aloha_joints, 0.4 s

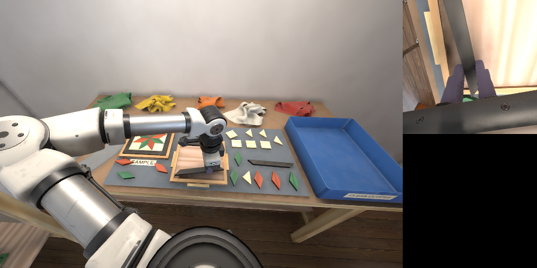R joints -68 108 89 136 77 77 13, 573 -7 55, 1 0 -100, 98 18 1, 19. Torso joints 553. Base. Camera 251 4 547, 71 3 -71, 5 -100 0
[-1.191, 1.893, 1.550, 2.379, 1.339, 1.348, 0.224, 0.17, 0.553, 0.000, 0.000, 0.000]

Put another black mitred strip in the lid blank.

[-1.192, 1.886, 1.570, 2.380, 1.356, 1.341, 0.225, 0.14, 0.553, 0.000, 0.000, 0.000]
